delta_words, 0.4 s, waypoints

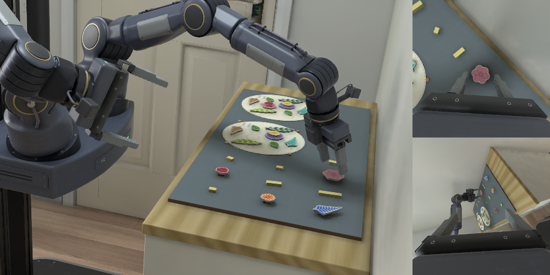R -74 406 1035, 80 42 43, -37 91 -20, 110. L 340 598 1305, 33 93 16, 43 0 -90, 59. Base. Camera 653, 3 39 92, 100 -8 0

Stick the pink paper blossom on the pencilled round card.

R right 0 tipaway 0 L right 8 down 22 away 4 tipaway 0 B500500500
